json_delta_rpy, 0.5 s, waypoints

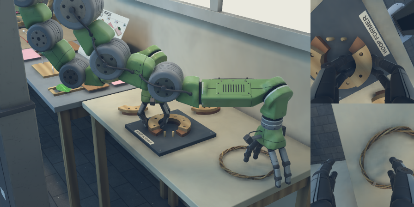R 469 -581 32, 0 0 -100, 19 98 0, 126, tips 19 -74 147, 18 74 147, -18 74 146, -18 -74 147. L 371 -136 39, -1 1 -100, -75 66 1, 35, tips 19 26 146, 18 -25 146, -18 -25 146, -18 26 146. Base. Camera -390 -1194 721, 53 73 -42, 81 -59 -2

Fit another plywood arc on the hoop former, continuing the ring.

{"right": {"position": {"x": 0.7, "y": -0.3, "z": -0.5}, "rotation": {"roll": 0.0, "pitch": 0.1, "yaw": 0.0}, "thumb": {"thumb_x": 0.2, "thumb_y": -0.6, "thumb_z": 0.1}, "index": {"index_x": 0.0, "index_y": 0.3, "index_z": -0.1}, "middle": {"middle_x": 0.0, "middle_y": 0.3, "middle_z": -0.1}, "ring": {"ring_x": 0.0, "ring_y": 0.7, "ring_z": -0.1}}, "left": {"position": {"x": 1.1, "y": -0.8, "z": -3.8}, "rotation": {"roll": -0.1, "pitch": 0.1, "yaw": 0.1}, "grip": 0.16, "thumb": {"thumb_x": -0.2, "thumb_y": -17.6, "thumb_z": -6.0}, "index": {"index_x": 0.0, "index_y": 24.5, "index_z": -8.9}, "middle": {"middle_x": 0.0, "middle_y": 24.5, "middle_z": -8.8}, "ring": {"ring_x": 0.0, "ring_y": -25.6, "ring_z": -9.3}}, "base": {"forward": 0.1, "left": -0.1, "turn_left": 0.0}}
